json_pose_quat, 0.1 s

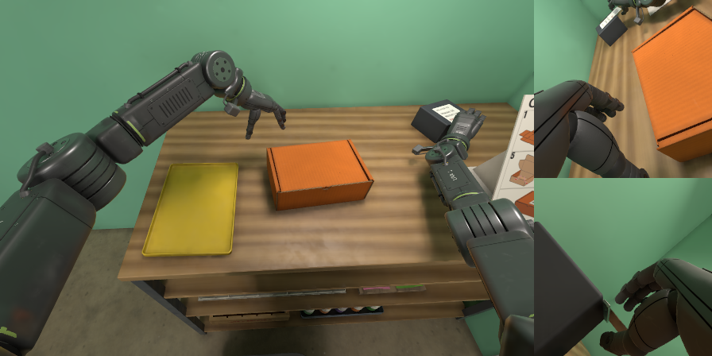R 696 -620 79, 53 -71 -46, 48 -20 85, 33, tips 12 16 105, 17 62 105, 3 62 106, -11 63 103, -23 65 91. L 630 -28 137, 2 -5 -100, -35 94 -5, 81, tips 13 9 104, 18 -86 105, 3 -88 105, -10 -89 102, -23 -87 86. Base. Head -3 49. Camera 133 -6 531, 65 -3 -76, -5 -100 0
{"right": {"position": [0.696, -0.620, 0.079], "rotation": [0.509, 0.769, 0.376, 0.096], "gripper": 0.033, "thumb": [0.012, 0.016, 0.105], "index": [0.017, 0.062, 0.105], "middle": [0.003, 0.062, 0.106], "ring": [-0.011, 0.063, 0.103], "little": [-0.023, 0.065, 0.091]}, "left": {"position": [0.630, -0.028, 0.137], "rotation": [0.003, -0.177, 0.984, -0.027], "gripper": 0.081, "thumb": [0.013, 0.009, 0.104], "index": [0.018, -0.086, 0.105], "middle": [0.003, -0.088, 0.105], "ring": [-0.010, -0.089, 0.102], "little": [-0.023, -0.087, 0.086]}, "base": [0.000, 0.000, 0.000], "head": [-0.052, 0.861]}

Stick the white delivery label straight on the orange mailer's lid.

{"right": {"gripper": 0.026, "thumb": [0.012, 0.021, 0.105], "index": [0.017, 0.058, 0.105], "middle": [0.003, 0.057, 0.105], "ring": [-0.011, 0.058, 0.103], "little": [-0.023, 0.060, 0.091]}, "left": {"position": [0.630, -0.028, 0.136], "index": [0.018, -0.088, 0.104], "middle": [0.003, -0.087, 0.106]}}
